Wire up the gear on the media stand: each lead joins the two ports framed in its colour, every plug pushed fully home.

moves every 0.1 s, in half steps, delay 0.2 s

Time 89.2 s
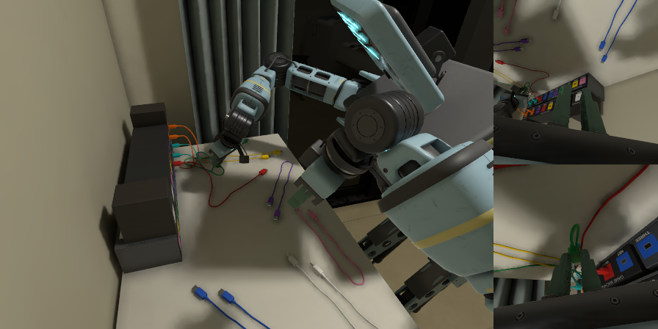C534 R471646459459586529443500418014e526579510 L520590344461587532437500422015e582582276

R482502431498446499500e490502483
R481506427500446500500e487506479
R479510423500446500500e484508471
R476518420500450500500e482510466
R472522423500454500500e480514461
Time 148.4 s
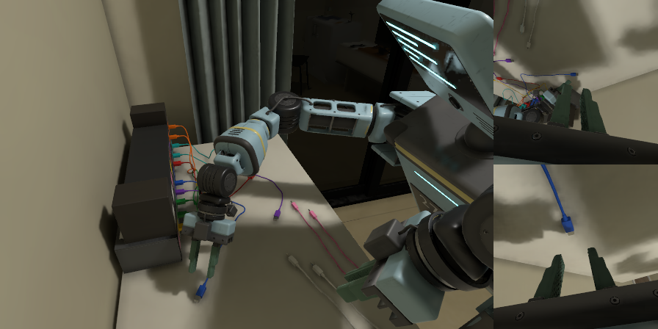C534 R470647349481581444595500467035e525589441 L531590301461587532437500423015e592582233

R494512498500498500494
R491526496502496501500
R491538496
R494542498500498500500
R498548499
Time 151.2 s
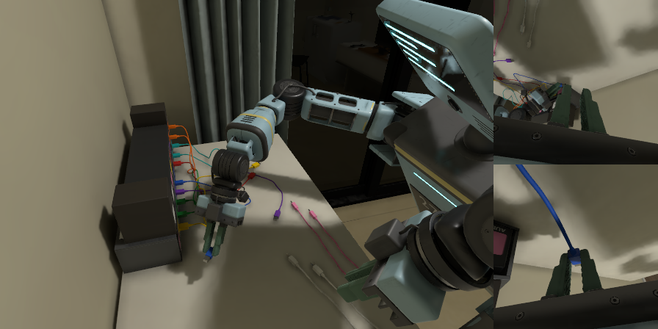C534 R475643364474581447590501457015e529585455 L531590301461587532437500423015e592583233

R514466604500530500500e554482578
R509474606501530498500e555494574
R505482609501530498500e557504570
R501486609500530500500e556512563
R498492610500532500500e557518559
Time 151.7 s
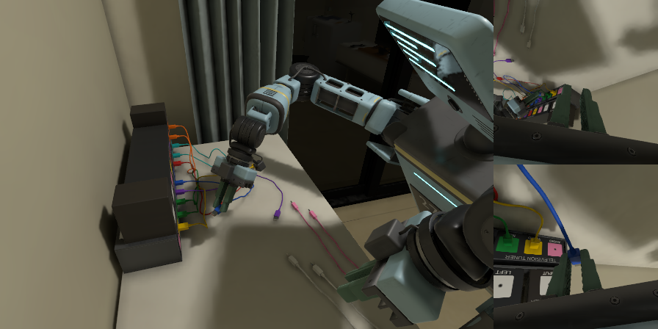C534 R479634392461581456575500433015e543579476 L531590301461587532437500423015e592583233

R494498611500532500500e556518552
R492504610501530498500e550532545
R486506609501530498500
R480512611502530501500
R473516608502528501500
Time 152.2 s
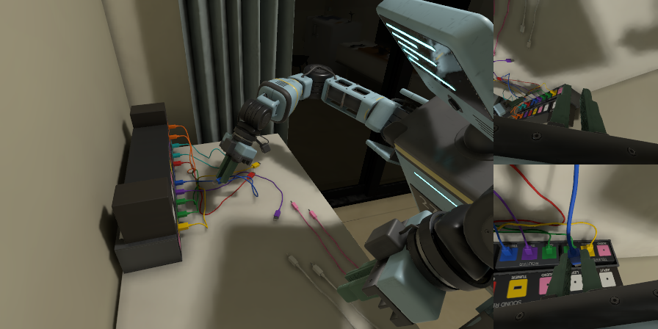C534 R478633422451581469553500415015e558584492 L531590301461587532437500423015e592582233

R468524604500528500500
R461530601500526500500
R454536596502522501500
R445544583502514501500e487502490
R437550571500508500500e469496480
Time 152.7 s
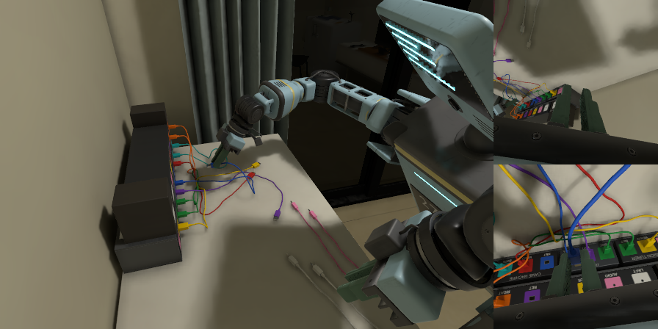C534 R469639450444581483530500405015e567590498 L531590301461587532437500423015e592582233

R427554554
R423558532
R438546513
R461528500
R482512497
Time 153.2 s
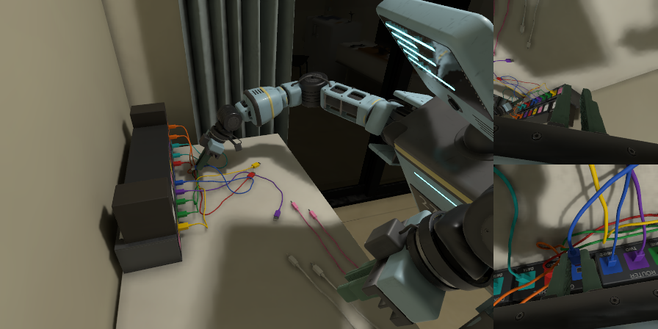C534 R451653465444581486524500403015e557591492 L531590301461587532437500423015e592582233

hold
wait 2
R498500499
R496500498
R486498496
R473496493499500502500
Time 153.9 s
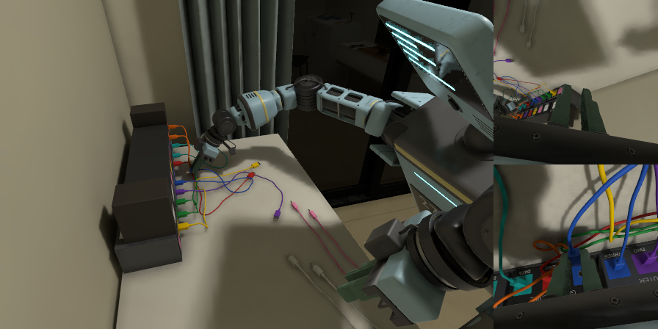C534 R448655465443581486524500403015e552592488 L531590301461587532437500423015e592582233

R464496489
R462498488499502502500
R467498490
R475500493499500502500
R480500496
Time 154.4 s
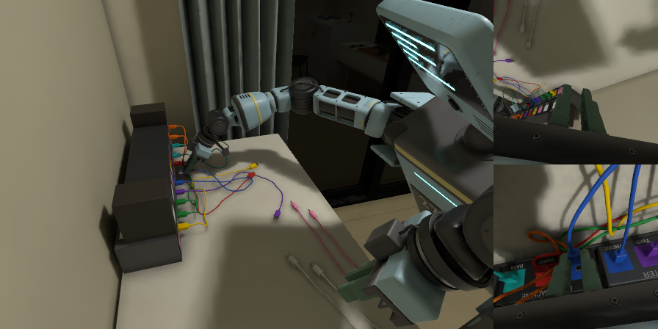C534 R441655463443581486524500403015e546593483 L531590301461587532437500423015e592582233

R486500496
R491500496
hold
hold
hold
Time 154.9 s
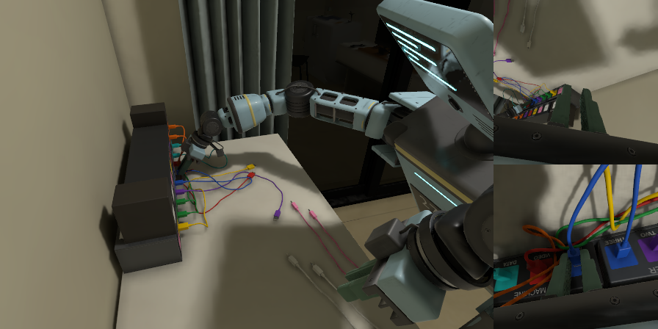C534 R436655462442580486524500403015e543594479 L531590301461587532437500423015e592582233

R491500496e491494490
R485500494
R482500492
R477500492
R477500492
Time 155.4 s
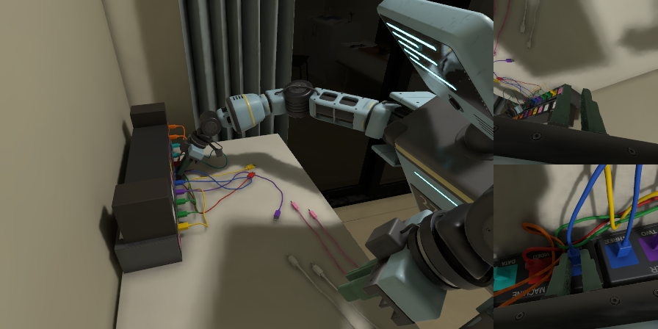C534 R436655462443581486524500403015e542594477 L531589301461587532437500423015e592582233

R477500492
hold
hold
hold
R489500495
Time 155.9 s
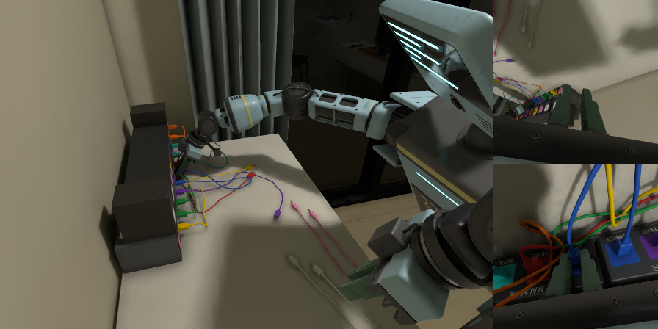C534 R434654461444581486524499403015e540595475 L532589301461586532437500423015e592582233

R496500498500500504513
R499500497
hold
R500500500499500502500
hold
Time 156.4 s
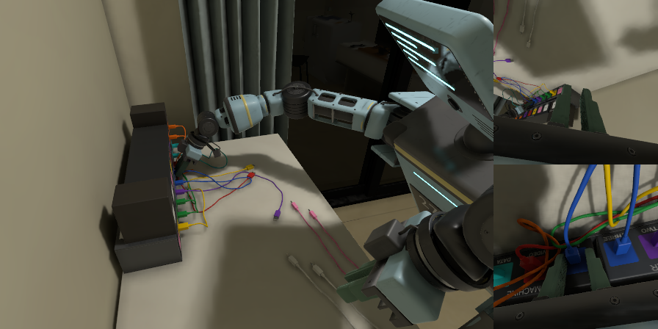C534 R434655461443581486524500403028e540594476 L531590300461587532437500422015e592582233

hold
hold
hold
R519482506500500500510
R541462511
R559444519500508500500
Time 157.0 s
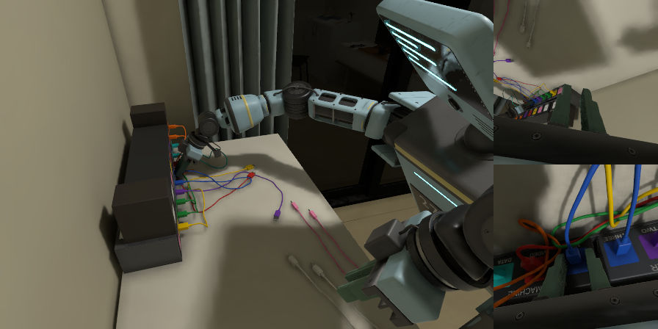C534 R434654461442580485524500403028e541594476 L531590301461587532437500423015e592582233

R567438520500518500500
R559450519500536500500
R545470517500552500500e530478522
R534482517500558500500
R532488516500560500500
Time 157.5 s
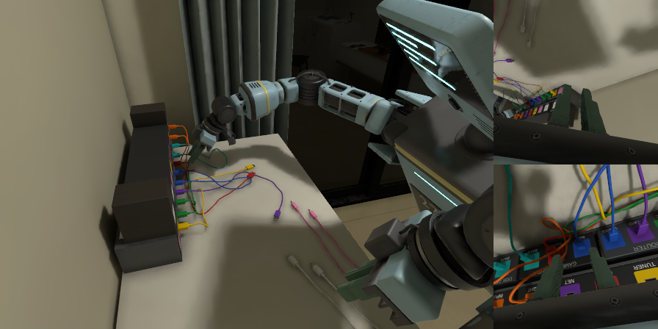C534 R449641465440580494510500400038e555588490 L531590301461587532437500423015e592582233

R534492517498562499500e494504498
R533494514500564500500e487502490
R533496514500564500500e479492482
R532496512500562500500
R534498512500562500500
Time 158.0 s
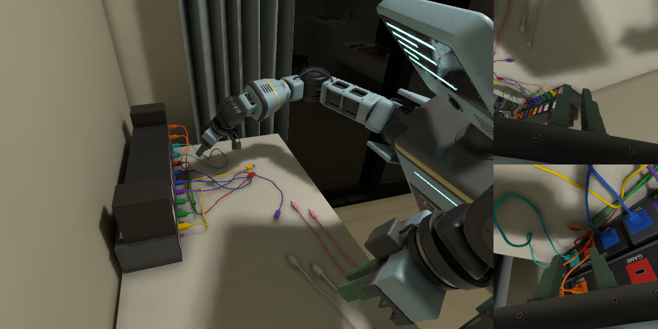C534 R458638470447580526455500410038e555586490 L531589301461587532437500423015e592582233

R534500512500562500500
R535502511500562500500
R535502509498562499500e476492475
R535504509500562500500e473492471
R536504507500562500500e475494472
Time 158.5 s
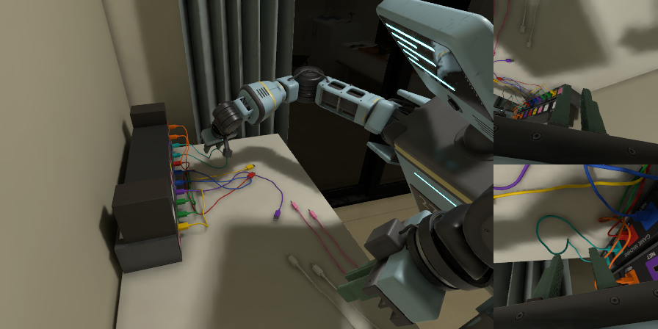C534 R467638473470580551414500449038e549584484 L531590301461587532437500423015e592582233

R536506507500560500500e475494472
R534504506500560500500e482498477
R535504504500562500500e480502476
R538506503500562500500
R539508501500562500500
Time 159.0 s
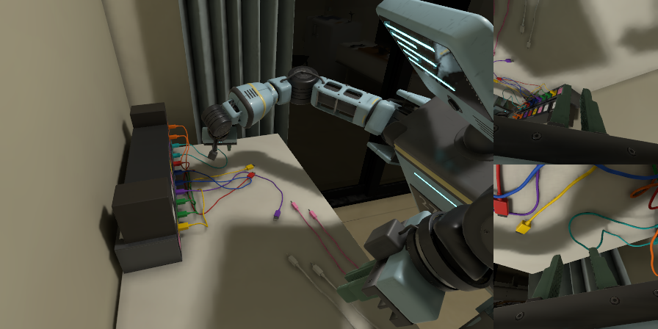C534 R478639475506581559400500510038e542583476 L531590301461587532437500423015e592582233

R539508501500562500500
R539508501500560500500
R539510501499560502500
R543514501499560502500e505508509 Le500502500
R543518501500560500500e510502511
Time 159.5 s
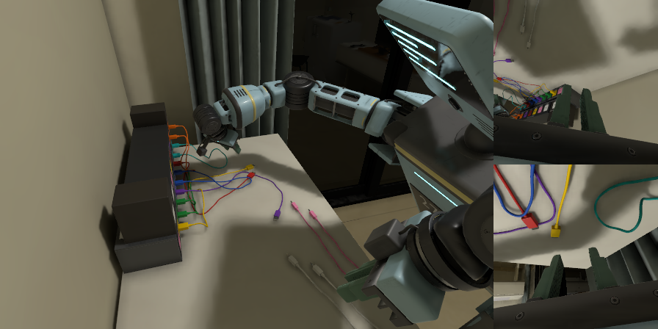C534 R487641476534581548419500558038e540586474 L531590301461587532437500423015e592582233

R536520502500546500500
R523524501500528500500
R513518499500512500500
hold
R500500500
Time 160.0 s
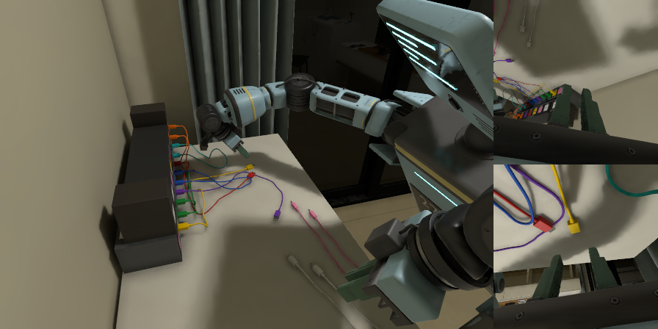C534 R497646476552581528453500588038e542588477 L531590301461587532437500423015e592582233

hold
R499502502500500500494
R506508507500494500500
R513516514498490499500
R515530515498490499500
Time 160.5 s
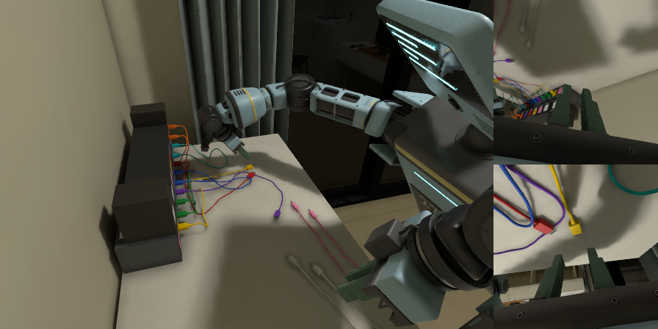C534 R497647476552581528453500588032e542588478 L531590301461587532437500423015e592582233

R510544511500492500500
R506550507
R503548503500498500500
R502542501
R500534500
